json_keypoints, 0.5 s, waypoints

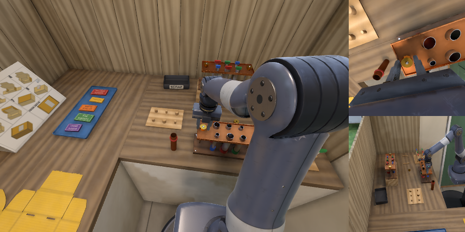R 460 107 155, 0 0 -100, 0 -100 0, 36. Base. Camera 19 167 702, 66 11 -74, 17 -99 0
{"arm": {"points": [460.1, 107.9, 275.4, 459.7, 135.5, 155.3, 459.5, 79.2, 155.5]}, "base": [0.0, 0.0, 0.000]}

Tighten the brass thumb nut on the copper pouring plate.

{"arm": {"points": [459.8, 108.5, 275.9, 459.3, 128.0, 155.8, 459.2, 87.7, 156.0]}, "base": [0.0, 0.2, 0.000]}
